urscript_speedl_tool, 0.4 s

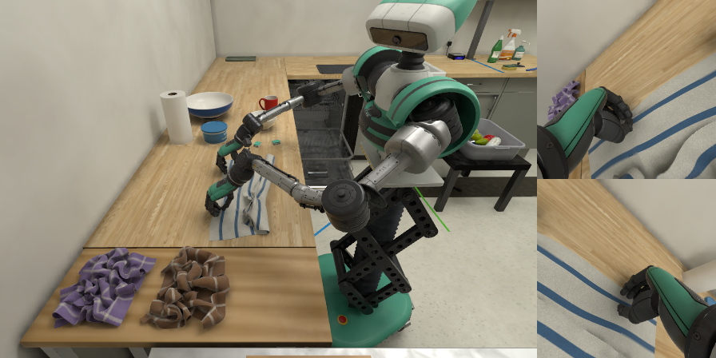R -167 632 972, 0 100 0, -100 0 -3, 17, tips 15 30 124, 21 62 126, 4 62 125, -12 63 121, -27 65 109. L -164 635 739, 0 100 0, 100 0 1, 2, tips 17 -43 120, 21 -57 123, 4 -62 123, -12 -62 122, -28 -64 109. Base. Camera 1557, -1 57 82, 100 1 0

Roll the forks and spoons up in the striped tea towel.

speedl(in_tool([0.000, -0.008, -0.002, 0.00, 0.00, 0.00]), a=5) # right
rq_move(241) # right
set_thumb([0.000, 0.012, 0.000]) # right
set_index([0.000, -0.001, -0.002]) # right
set_middle([0.000, -0.016, 0.000]) # right
set_ring([0.000, -0.016, 0.000]) # right
set_little([0.000, -0.019, 0.000]) # right
speedl(in_tool([-0.001, 0.008, 0.004, 0.00, 0.00, 0.00]), a=5) # left
rq_move(255) # left
set_thumb([0.000, -0.007, -0.001]) # left
set_index([0.000, 0.011, -0.003]) # left
set_middle([0.000, 0.009, -0.002]) # left
set_ring([0.000, 0.009, 0.000]) # left
set_little([0.000, 0.010, 0.000]) # left
set_base([0.000, 0.000, 0.000])
